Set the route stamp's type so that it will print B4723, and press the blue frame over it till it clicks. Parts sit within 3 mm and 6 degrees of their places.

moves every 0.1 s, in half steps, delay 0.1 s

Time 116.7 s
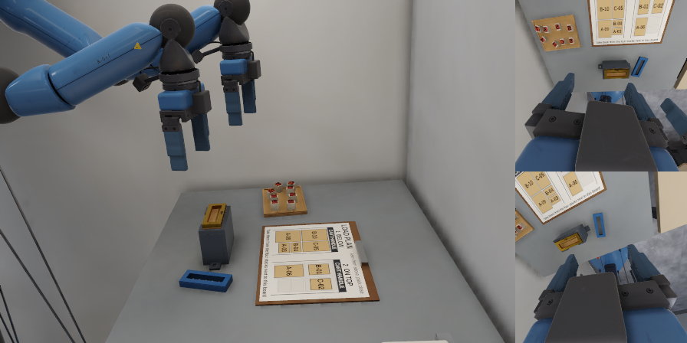C521 R463569451500600500473500404094e386531445 L485565501500600500473500404094e412531522

hold
B501501496
B504504485
R500500500 B508509470
B512513456
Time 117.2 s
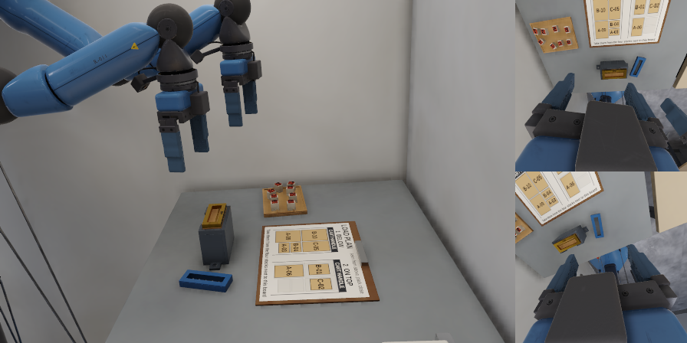C521 R463569448500600500470500405094e386531444 L486564496500600500470500405094e414531520

B515516444
B518518436
L501500498 B520519431
B520519430
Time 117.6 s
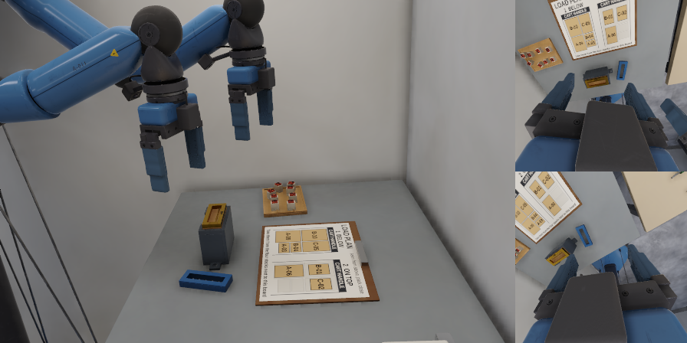C521 R461569422500600500451500413094e384531433 L494565465500600500451500413094e428531502

B519518431
B517517436
B515515444
B512512455
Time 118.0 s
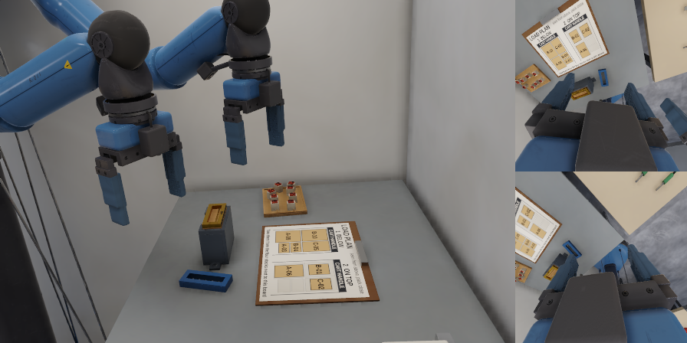C521 R454570400500600500436500423094e381531426 L494565436500600500436500423094e435531487

B508509468
B504505483
hold
hold
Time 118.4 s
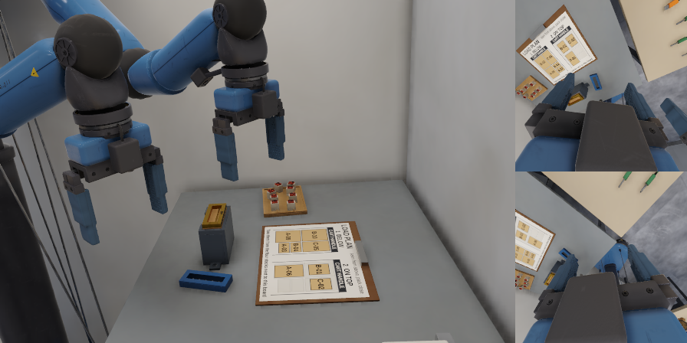C521 R450570390500600500430500428094e378531422 L493565423500600500430500428094e438531477

hold
hold
hold
hold
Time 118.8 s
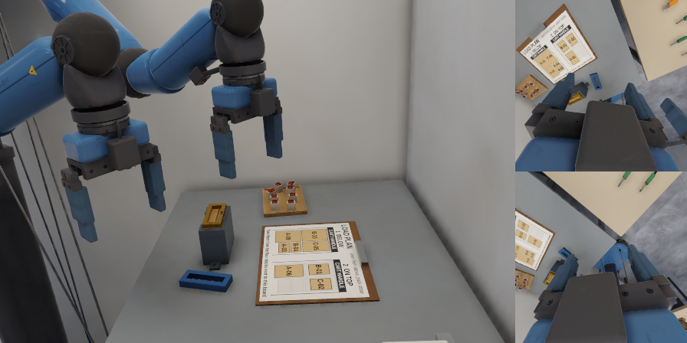C521 R449569391500600500430500428094e378531422 L492565424500600500430500428094e438531477

hold
hold
hold
hold
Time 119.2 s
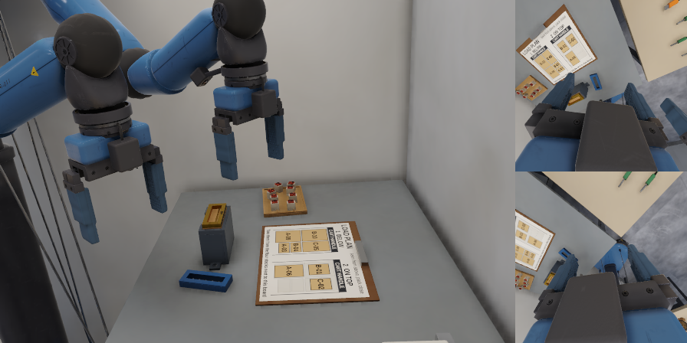C521 R449569391500600500430500428094e378531422 L493565424500600500430500428094e438531477

L503508517493494493460
L509520537487488487460
L512534568489478491460
L515542594493468496460
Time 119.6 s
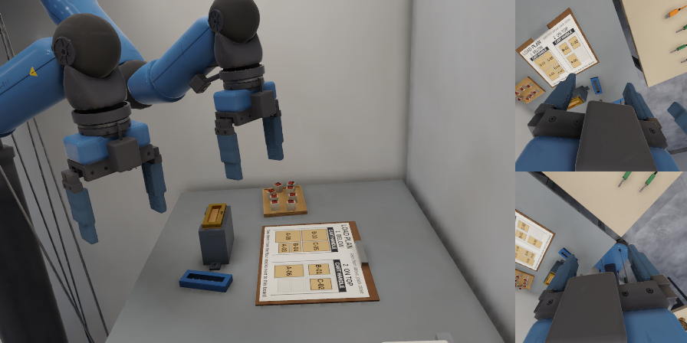C521 R449570391500600500430500428094e378531422 L494568429506600494435500424083e436537481

L516548606497456501460
L517550612499448502469
L516552614501444506500
L514552613502442508500
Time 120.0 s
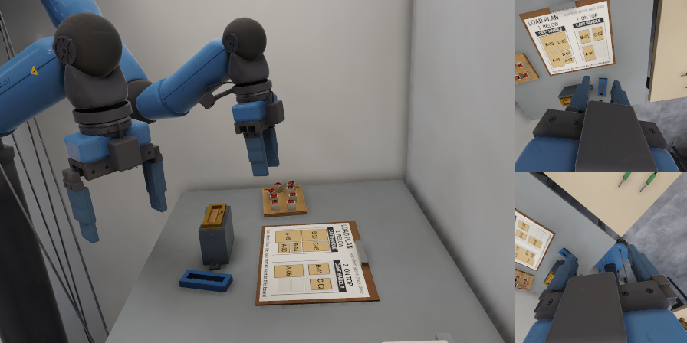C521 R449569391500600500430500428094e378531422 L498580456507600495471497404030e431552499

L514550613503442509500
L513552614503444509500
L513552614504444508500
L514550613503442507500
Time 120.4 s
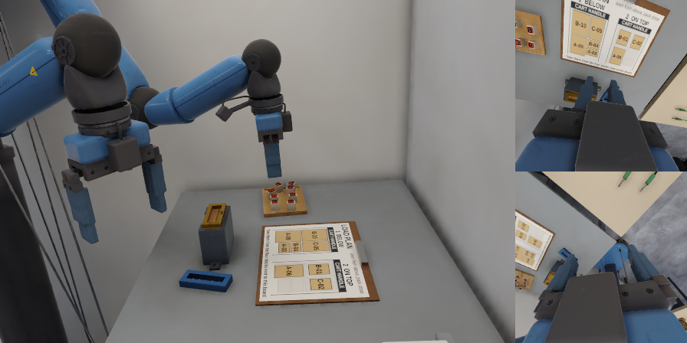C521 R449569391500600500430500428094e378531422 L501592481502600499515499401030e429557511

L514550613502442504500
L515550611502444501500
L515552611500444500500
L517552612500442500500
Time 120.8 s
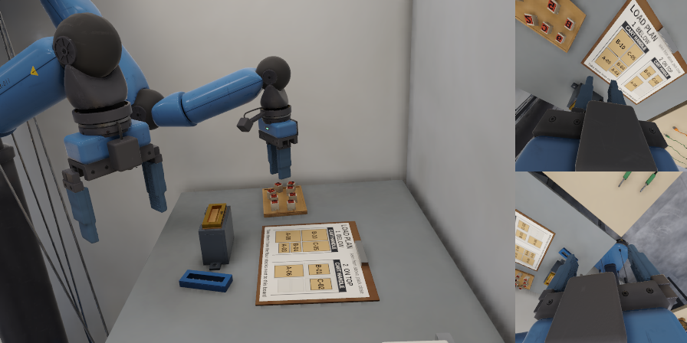C521 R449569391500600500430500428094e378531422 L505603506500600499556500417030e428559521

L517550612501442498500
L517550612501444498500
L515552611500444500500
L516552609500446500500
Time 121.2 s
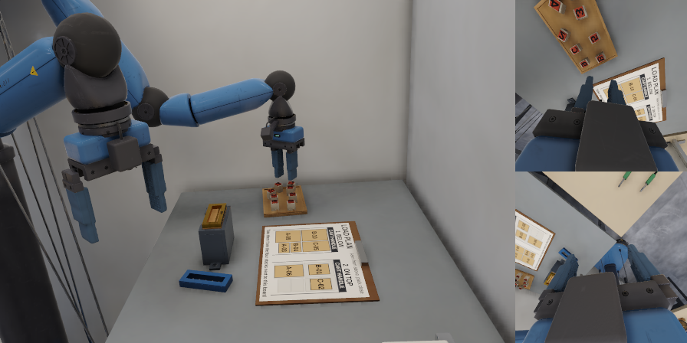C521 R449569391500600500430500428094e378531422 L508615531500600499586500449030e429559530

L514548598503454499500
L513542585503462499500
L512536565501474498500
L506530545501486498500
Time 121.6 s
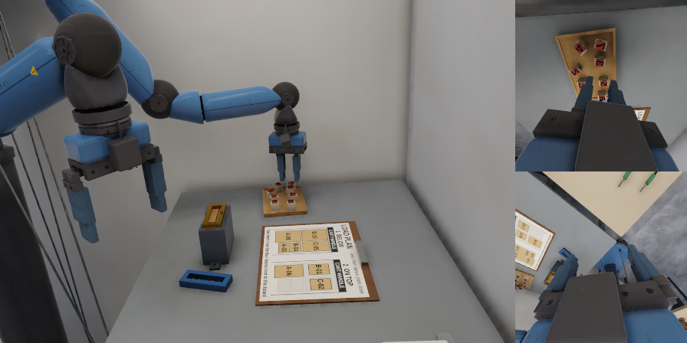C521 R449569391500600500430500428094e378531422 L511625550500600500597500476030e433556537

L502516523501494498500
hold
L500498500
hold
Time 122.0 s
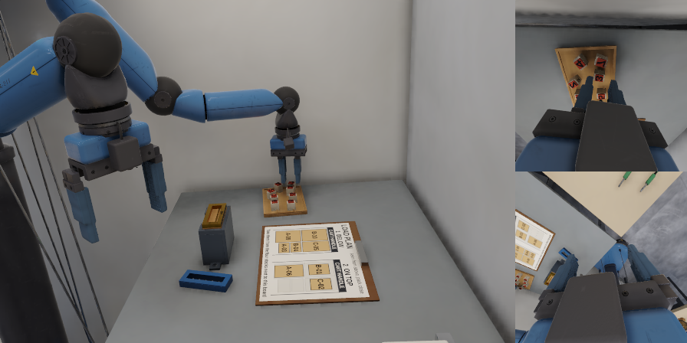C521 R449569391500600500430500428094e378531422 L511627553500600500598500479030e434555538

L500500500
L497508505500498500500
L494516508500496500500
L496524507500496500500
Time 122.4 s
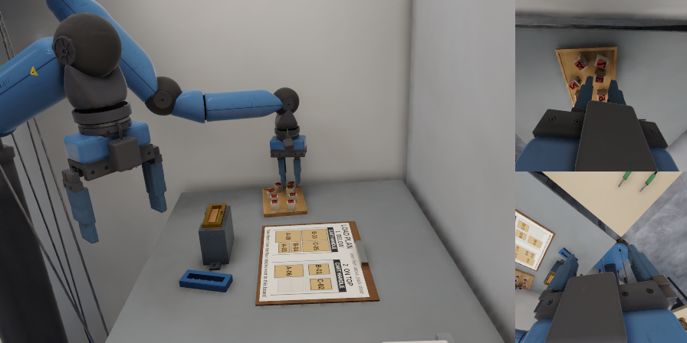C521 R449569391500600500430500428094e378531422 L511628554500600500598500480030e434555538

L498528503
L499526502
L499520502500500500485
L500512500
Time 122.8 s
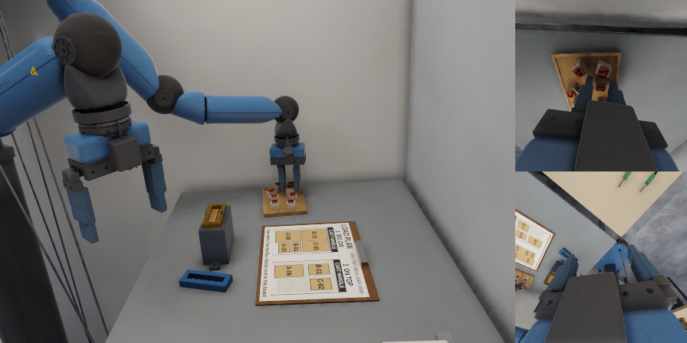C521 R449569391500600500430500428094e378531422 L511634554500600500598500481030e435555539

hold
hold
hold
hold
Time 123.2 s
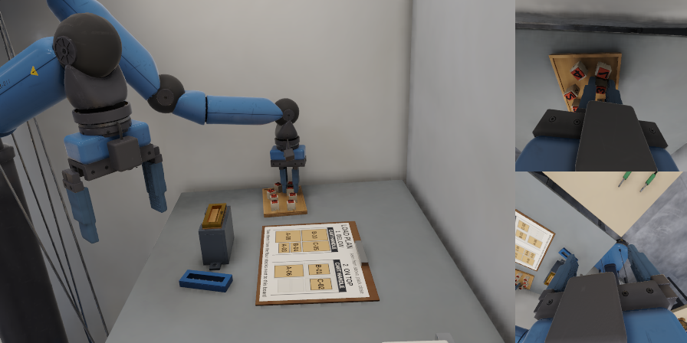C521 R449569391500600500430500428094e378531422 L511635554500600500598500481021e435554539

L497496501
L497482501
L498464499500500500490
L492450487
L480446472
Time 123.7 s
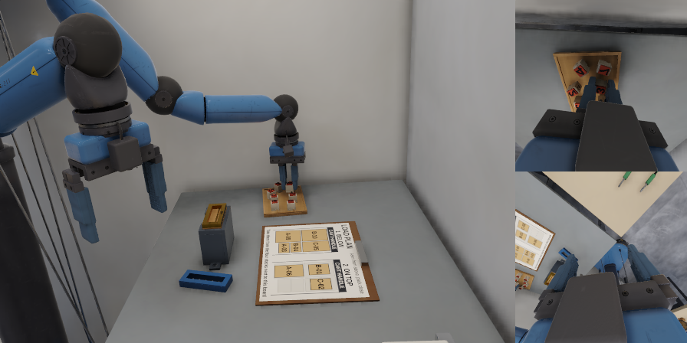C521 R449569391500600500430500428094e378531422 L510630554500600500598500481021e432556538

L458454448499498497500
L440462424499496497500
L431468413501494496500
L430470410499494494500
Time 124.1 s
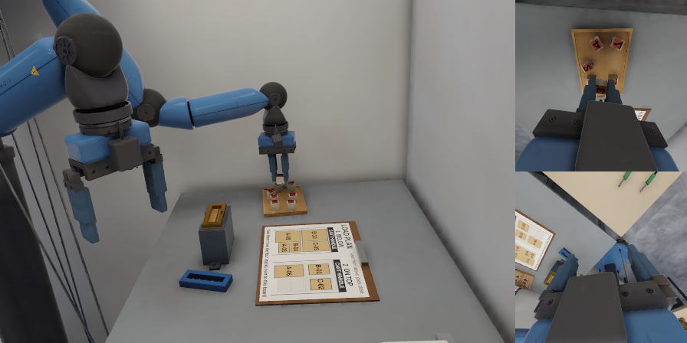C521 R449569391500600500430500428094e378531422 L502621544502600500598498483021e422562534

L430474410497494493500
L432474411497494493500
L432476411499492494500
L432476411499492494500
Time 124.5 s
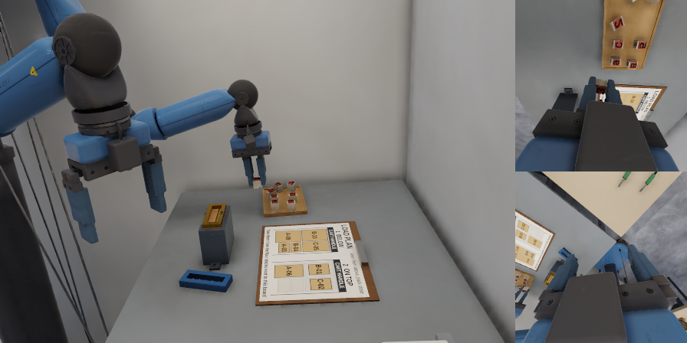C521 R449569391500600500430500428094e378531422 L485614522508600500599492488021e400569527

L432478411497494493500
L434480415497494493500
L442484425499494494500
L453490437498494496500
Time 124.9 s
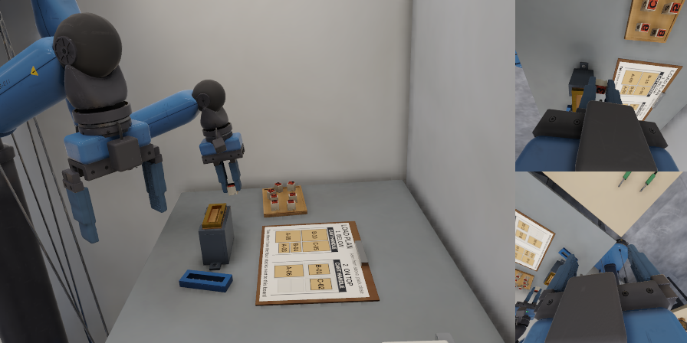C521 R449569391500600500430500428094e378531422 L471609503514599500599486494021e388571527

L465502455498496496500
L478510471
L490508486
hold
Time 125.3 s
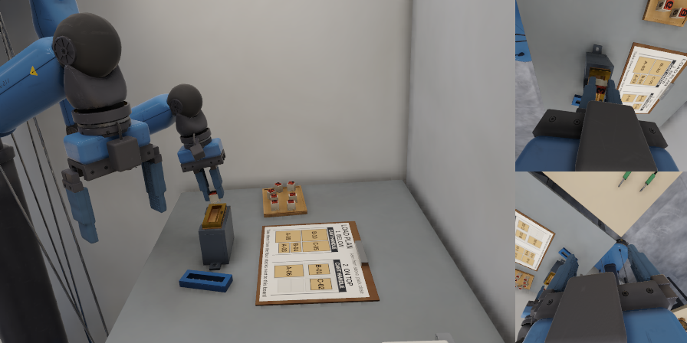C521 R449569391500600500430500428094e378531422 L464610495516599500599484496021e385571529

hold
hold
L503506499500502500500
L506512499
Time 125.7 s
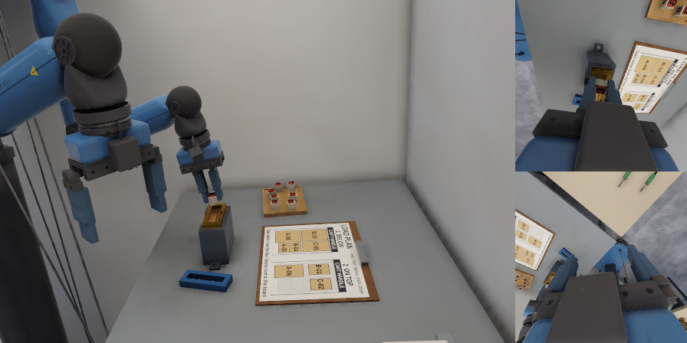C521 R449569391500600500430500428094e378531422 L464610495516599499599484496021e385571529

L504512501
L502508501
L497504501
L496504499499500504500
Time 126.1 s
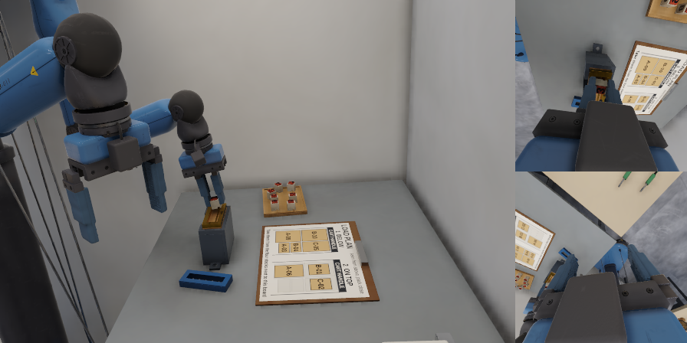C521 R449569391500600500430500428094e378531422 L465613494516599499599484495021e385571529

L497504501500500514500
L501506503500500522500
L504510505501500520500
L505510503501500513500
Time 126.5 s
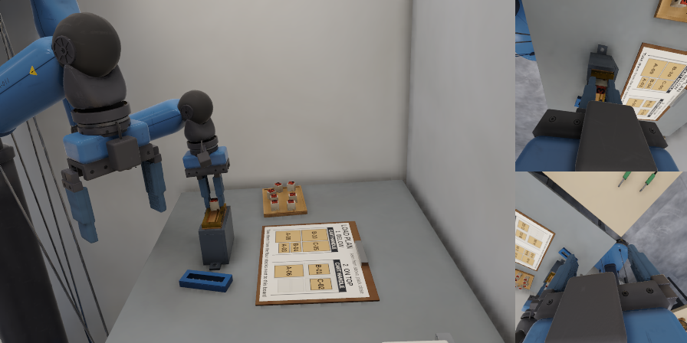C521 R449569391500600500430500428094e378531422 L465614495503600499600497495021e391570526

L502504501501500506500
hold
L499500502500500500500
hold
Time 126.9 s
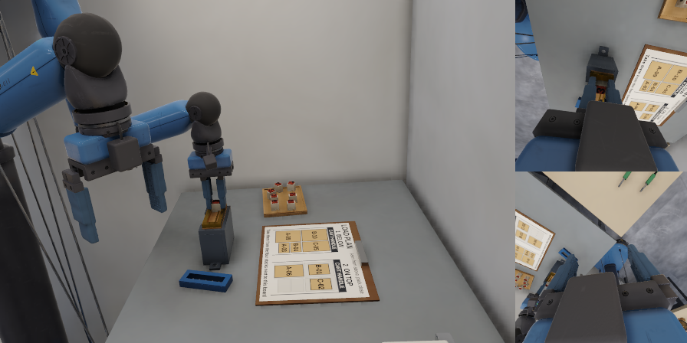C521 R449569391500600500430500428094e378531422 L465615495500600500600500495021e392570526

L500500500500500500513
hold
hold
hold
hold
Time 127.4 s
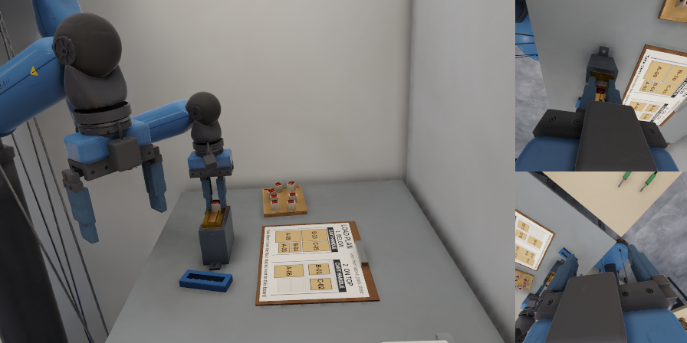C521 R449569391500600500430500428094e378531422 L465615495500600500600500495028e392570526

hold
L500496500
L500480500
L502464504500502500496
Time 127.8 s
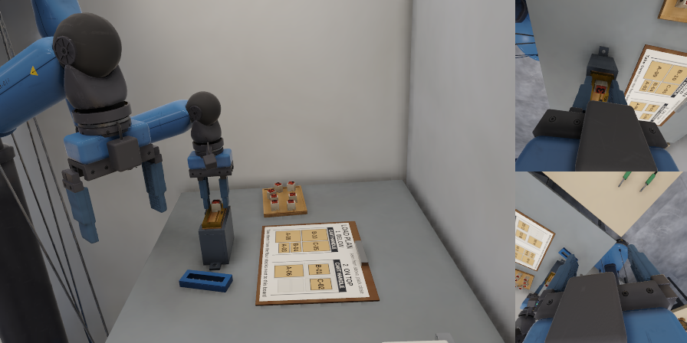C521 R449569391500600500430500428094e378531422 L465613495500600500600500495034e393570525

L512468525500510500500
L524482547500522500500
L531498559500546500500
L533508563502566501500
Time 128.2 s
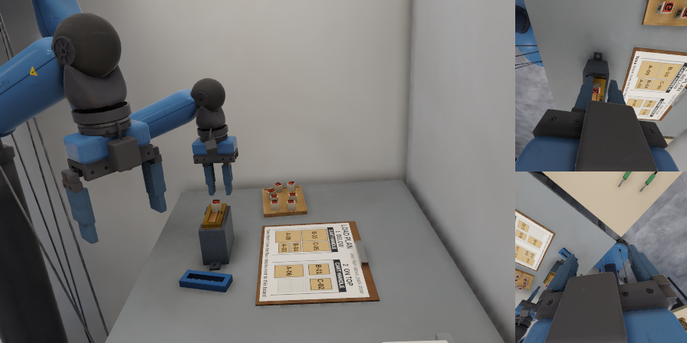C521 R449569391500600500430500428094e378531422 L470609504500600499597500476030e395570526

L533514563502582501500
L534516561500592500500
L534518561501594498500
L531518562501594498500
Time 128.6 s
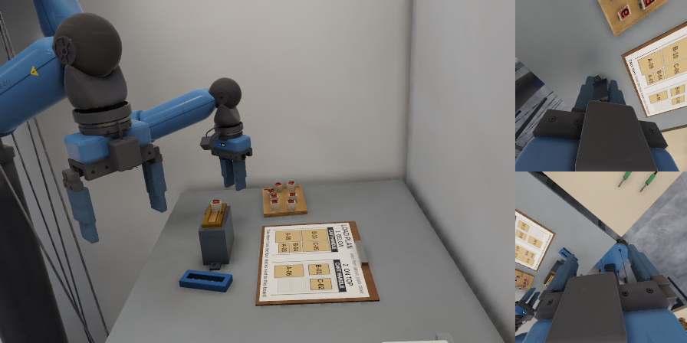C521 R449569391500600500430500428094e378531422 L476612516500600499569500427030e398569527

L531520562501594498500
L532520560500594500500
L532520560500596500500
L532522560501596498500
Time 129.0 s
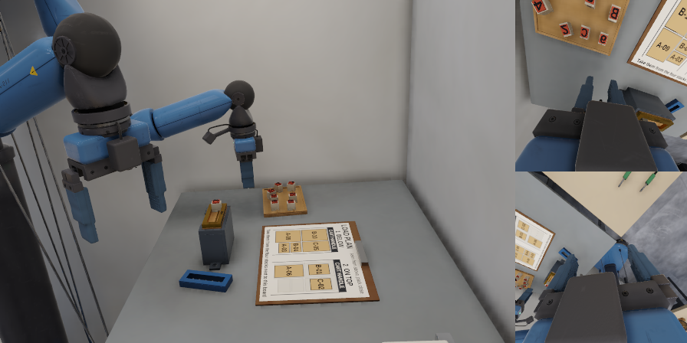C521 R449569391500600500430500428094e378531422 L484617531500600499495499400030e405568529

L532524560501594498500
L532524560501594498500
L531526559501588498500
L529528558503578499500
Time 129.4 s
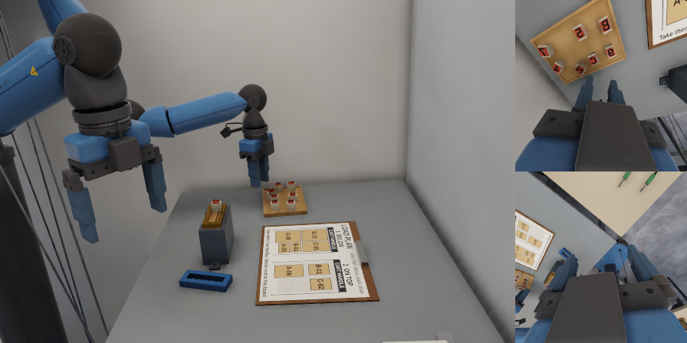C521 R449569391500600500430500428094e378531422 L491623544500600499432500427030e412566533

L524528550502556501500
L519526537500534500500
L509516518501516498500
hold
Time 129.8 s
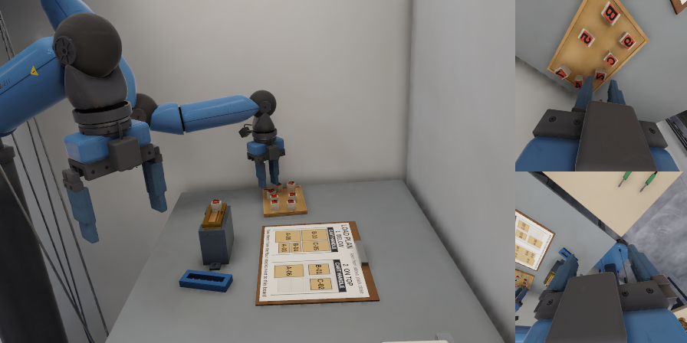C521 R449569391500600500430500428094e378531422 L496628552500600500414499450030e417564536

hold
L498498499500500500500
hold
L502502501
